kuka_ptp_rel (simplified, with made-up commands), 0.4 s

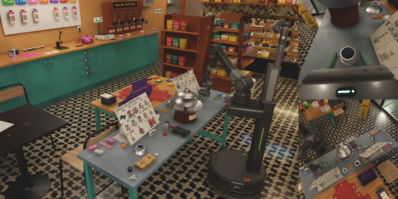R joints 41 65 89 56 67 27, 430 -141 64, 28 77 -57, 94 -35 0, 70. Torso joints 531. Base. Camera 262 2199 1093, 26 -87 -41, -96 -29 0

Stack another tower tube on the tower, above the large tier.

PTP_REL {A1 0.07, A2 0.20, A3 -0.09, A4 0.10, A5 0.13, A6 -0.14}
GRIP(13.3)
